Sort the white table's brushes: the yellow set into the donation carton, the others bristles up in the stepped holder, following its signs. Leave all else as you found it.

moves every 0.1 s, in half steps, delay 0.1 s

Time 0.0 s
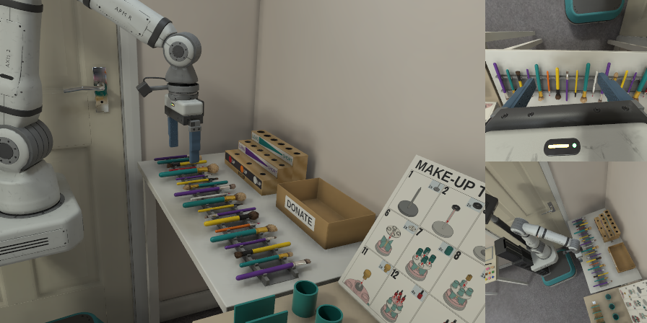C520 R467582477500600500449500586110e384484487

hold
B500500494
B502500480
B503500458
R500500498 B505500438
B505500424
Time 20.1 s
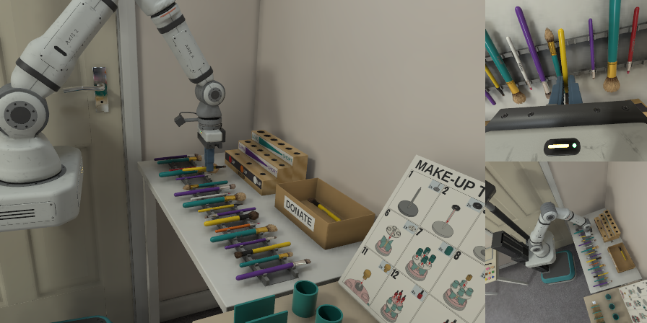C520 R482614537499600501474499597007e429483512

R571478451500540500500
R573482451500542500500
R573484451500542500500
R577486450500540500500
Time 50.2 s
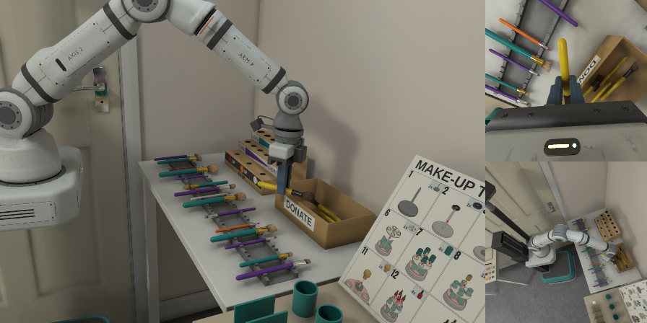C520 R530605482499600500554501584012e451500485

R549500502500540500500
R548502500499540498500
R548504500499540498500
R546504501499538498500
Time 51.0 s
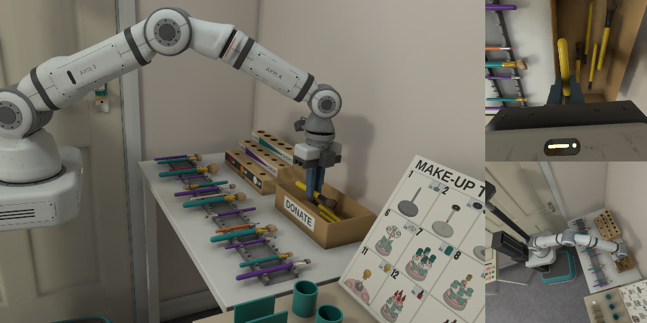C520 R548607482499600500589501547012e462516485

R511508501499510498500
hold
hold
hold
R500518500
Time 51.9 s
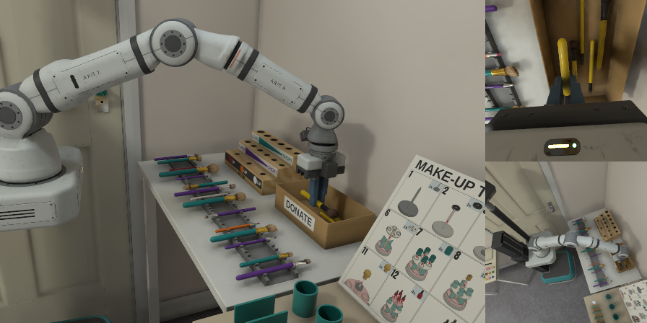C520 R549616483500600499591500543012e464522485

R500556500500500500500
R501544502
R501530502
R500516500
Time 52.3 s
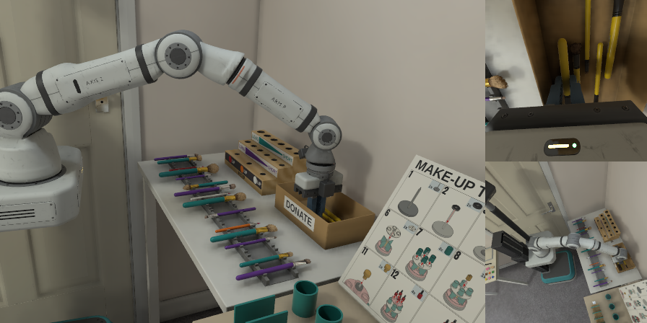C520 R549627483500600500591500542012e466527485

hold
hold
R498514499499500502510
R498514499499500502506
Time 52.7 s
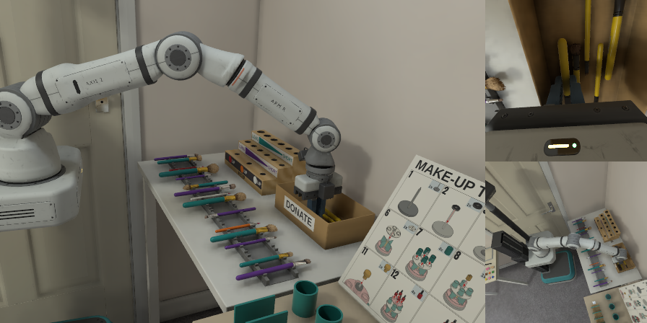C520 R549627483501600500591499542012e466527485

hold
hold
hold
R500494500
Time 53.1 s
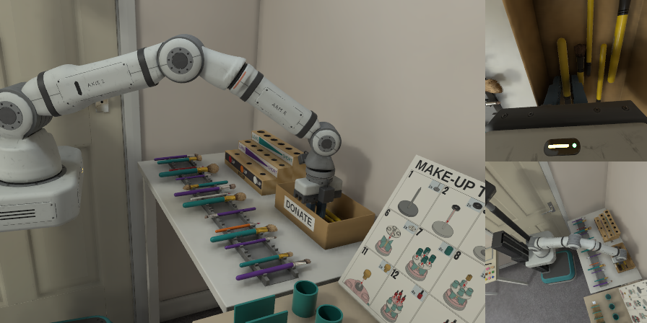C520 R549629482500600500591500542018e467528485

hold
hold
hold
hold
hold
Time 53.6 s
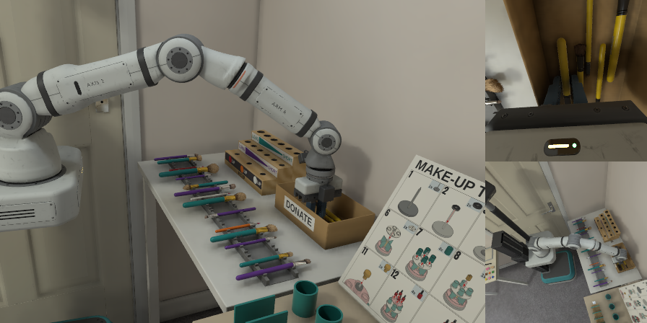C520 R549629482500600500591500542018e467528485

R500480500
R500456500
R499430498
R497418497500496500500
R490420486497484503500
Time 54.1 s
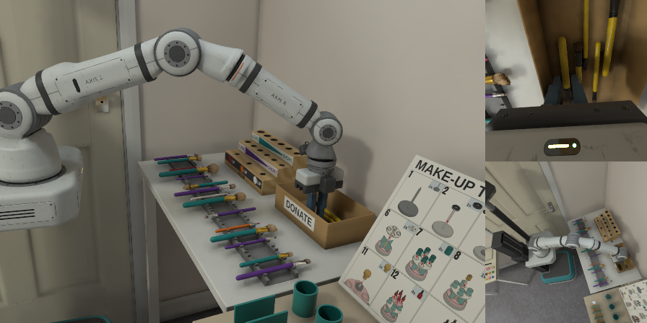C520 R549619482500600500591500543018e464521485

R480432475496472507508
R475452466495466510500
R474468464495464512500
R473478466495462512500
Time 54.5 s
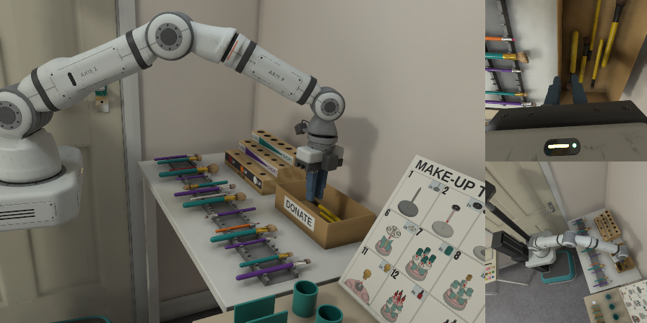C520 R545606477495600496580506559022e461515483

R473484466496462514500
R473488466498464513500
R474492464498464513500
R474494464498464515500
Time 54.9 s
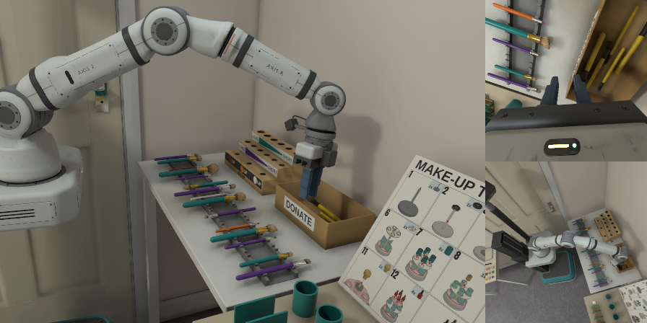C520 R540603470488599492561514578026e460513481

R475494466498464515500
R473496466499464517500
R473498466501464516500
R472502464501466516500
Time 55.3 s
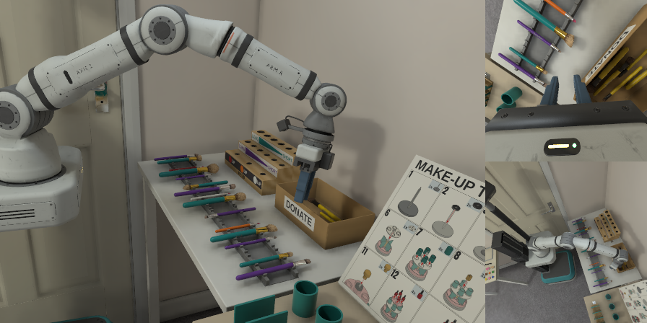C520 R534602463480597487537520591026e460513479

R474504464503466516500
R473504466503466518500
R473506466504466520500
R473508466504466520500
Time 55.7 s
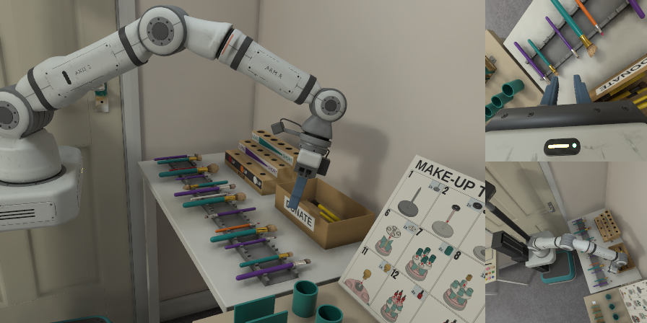C520 R529603456472595484511520597026e460514477

R474510464506466519500
R472514464506468521500
R473518466506468521500
R476522468508468520500
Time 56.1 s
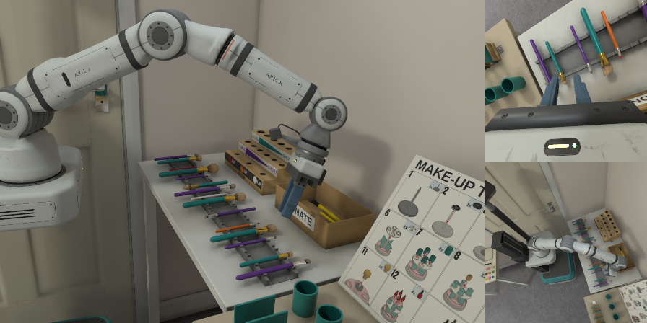C520 R523606449463591480485515598026e461517474

R476524468508470520500
R476530470508474520500
R479536473508478519500
R486540481507484515500
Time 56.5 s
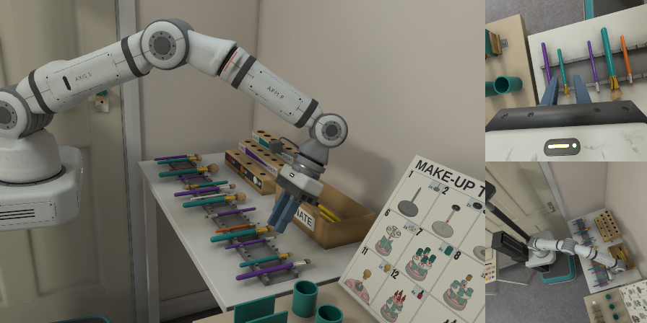C520 R519611443455586477464506593026e463522471

R490538488505490511500
R494524495
hold
R500500500500500500500
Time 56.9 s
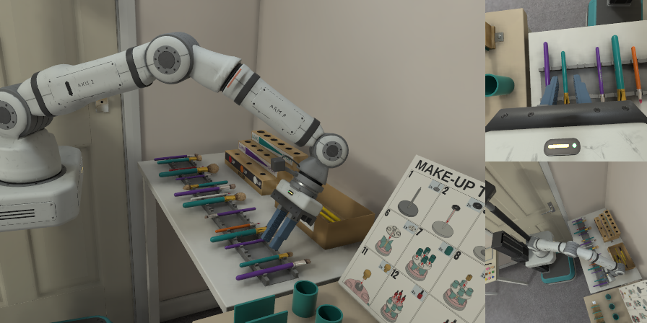C520 R517617440451584477458500591026e465527470

hold
hold
R499518498
R501540496
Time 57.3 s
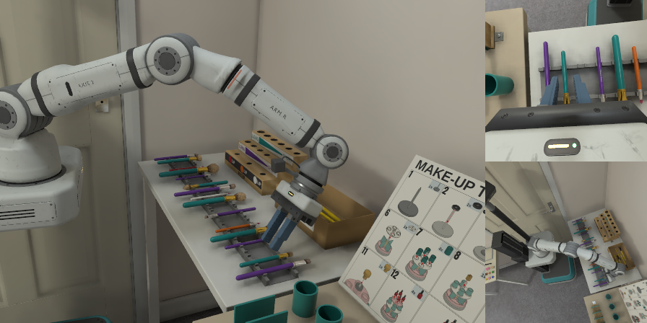C520 R517618440450584477458500591026e465528470

R501550496
R499542498
R499524498
hold
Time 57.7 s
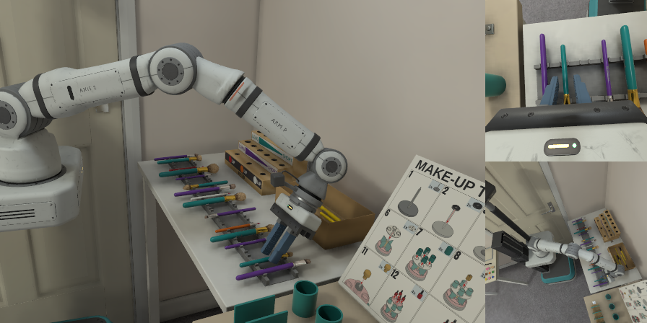C520 R517627440450584477458500591026e467533469

hold
R498498501500500500474
hold
hold
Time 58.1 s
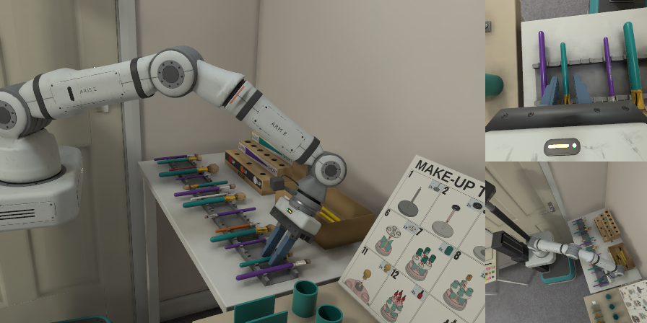C520 R517627440450584477458500591026e467533469

hold
hold
hold
hold
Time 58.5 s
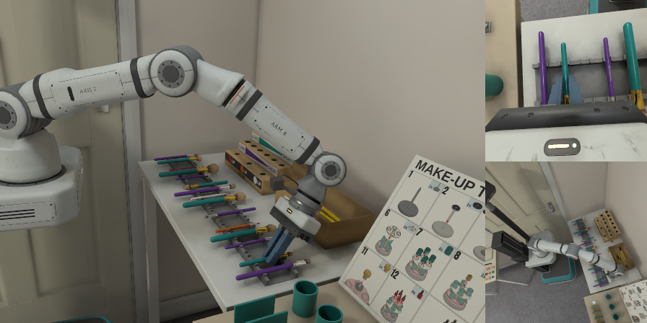C520 R517627440450584477458500591008e467533469

hold
R500480500
R501458504499500498500
R502436520500498492500
R504430541502496485500
R507430565503494476500
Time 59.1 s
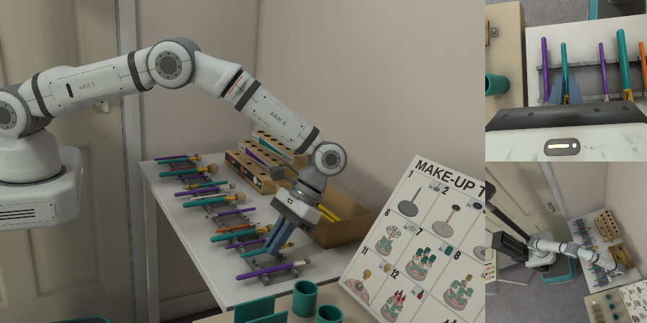C520 R517618442454585477457502590008e463522472

R510438583505494467500
R511446593505494463500
R511454593507494462500
R513460590509494462500
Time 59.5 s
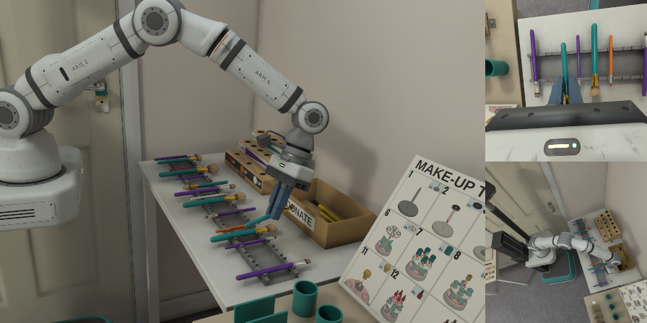C520 R520606459476594477455510589008e453502481

R512464588512496463500
R513466590512498463500
R515468590512498463500
R515470590514498462500
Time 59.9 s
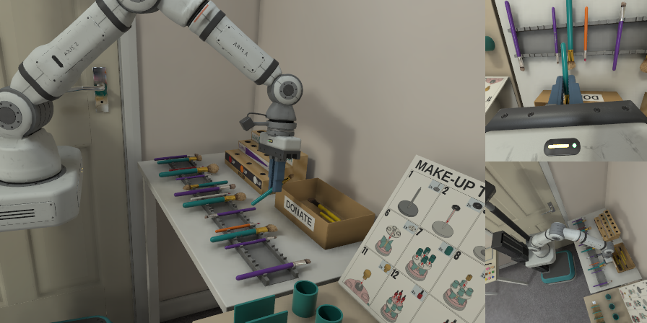C520 R522599477502599484456516588008e442490488

R514472588516498464500
R514474588516498464500
R517474591516500464500
R517474591519500465500
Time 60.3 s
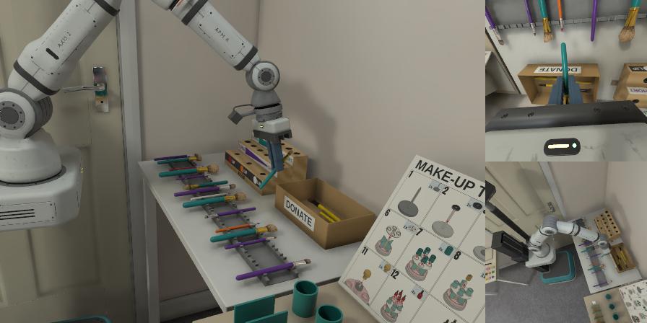C520 R525594495528596494459518589008e433482494

R517476591521500466500
R519478590521500466500
R520478594521500466500
R523478596524498468500
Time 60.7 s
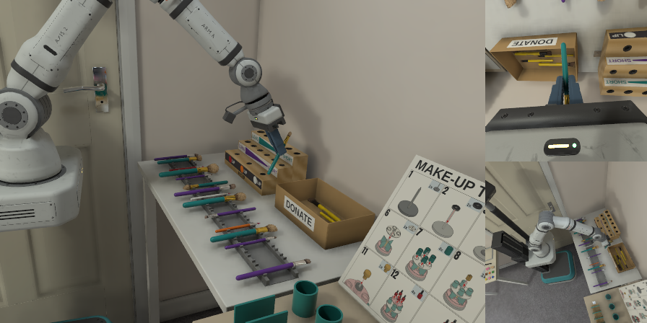C520 R530589514550586506464515592008e429480499

R525480595524498468500
R528482594524500468500
R532484597524500470500
R534486592523500472500
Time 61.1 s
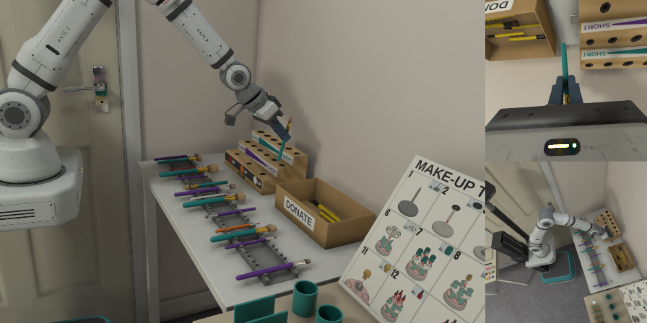C520 R535585533568570519466507594008e430481505

R536490579522500475500
R538496557515500481500
R534502538509498489500
R522502516505498494500
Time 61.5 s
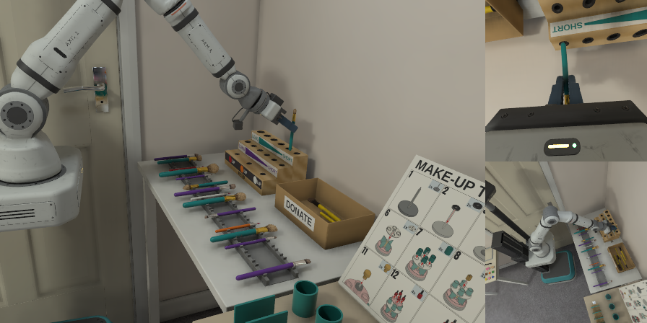C520 R543583548578556527467501594008e435487510

R506500505
hold
hold
R508502493500502500500
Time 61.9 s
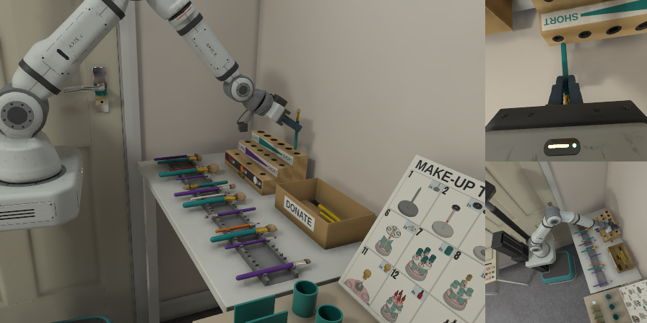C520 R545584549579554528466500594008e435487510

R514506490
R512510490500502500500
R505512496
R500514500
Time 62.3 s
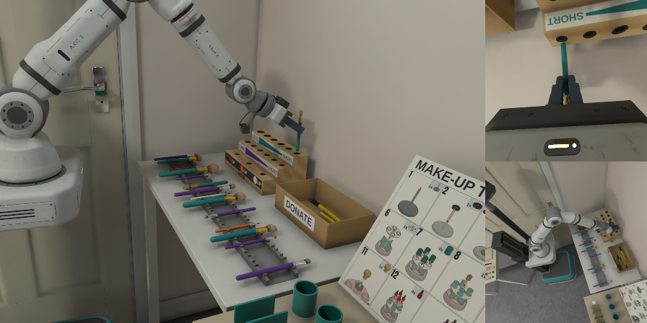C520 R547585548579555527467500594008e437489510

R498520501
R498530501
R500540500
R500542500
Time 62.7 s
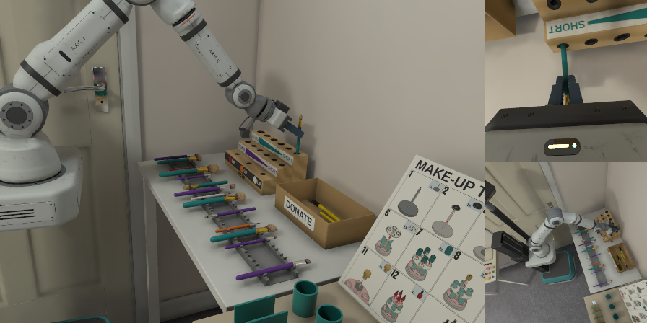C520 R546590548579555527467500594008e440492511

R500536500
R500524500
R500508500
hold
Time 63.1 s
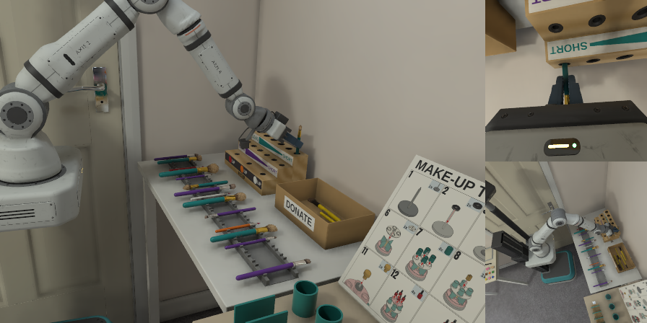C520 R547596548579554527467500594008e442494512

hold
R500502500500500500518
hold
hold
hold
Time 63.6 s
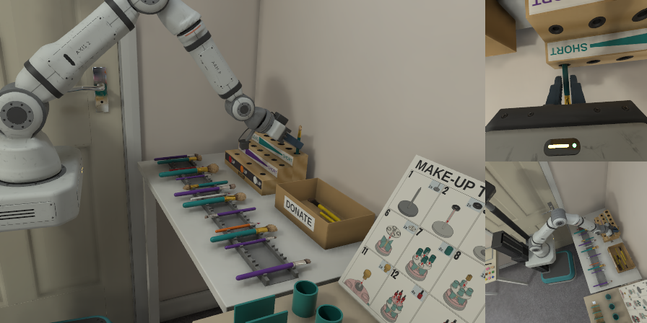C520 R547597548579554527467500595023e442495512

hold
hold
R500498500
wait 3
R484490494
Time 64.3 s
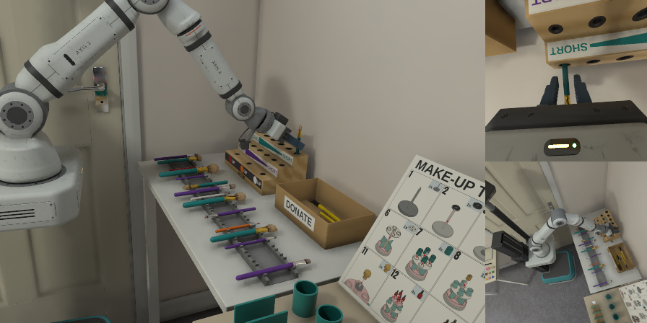C520 R547596548579554527467500595026e442494512

R465480488503502503500
R447482485516512510500
R438492483529522518500
R437504486539532524500
